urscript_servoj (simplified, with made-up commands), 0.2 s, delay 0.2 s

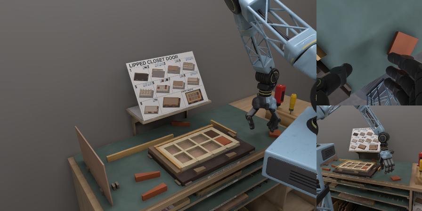R joints 17 55 -38 117 66 32 39, 434 -425 943, -1 -2 -100, -80 -60 2, 70, tips 0 -47 175, 30 45 178, 0 46 178, -30 45 178. Torso joints 700. Base. Camera -25 807 1610, 64 -65 -40, -72 -69 -5
servoj([0.2985, 0.9664, -0.6620, 2.0378, 1.1554, 0.5630, 0.6880])
rq_move(138)
set_thumb([0.000, -0.047, 0.175])
set_index([0.030, 0.045, 0.178])
set_middle([0.000, 0.046, 0.178])
set_ring([-0.030, 0.045, 0.178])
set_torso([0.700])
set_base([0.000, 0.000, 0.0000])

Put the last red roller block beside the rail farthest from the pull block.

servoj([0.3907, 1.0346, -0.7083, 1.9541, 1.1719, 0.6294, 0.8014])
set_ring([-0.030, 0.046, 0.178])
set_base([0.000, 0.000, 0.0001])
